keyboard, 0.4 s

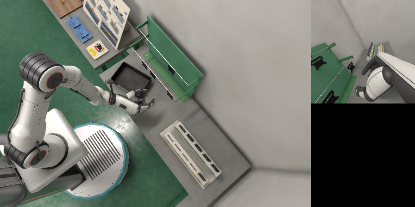R -35 1050 350, 73 45 51, 58 -3 -81, 28, tips 21 32 176, 22 101 178, 9 62 105, -14 57 94, -31 56 84. Base. Camera 1186, 0 96 28, 100 0 0

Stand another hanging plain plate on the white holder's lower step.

> a36 r7 w85 x1
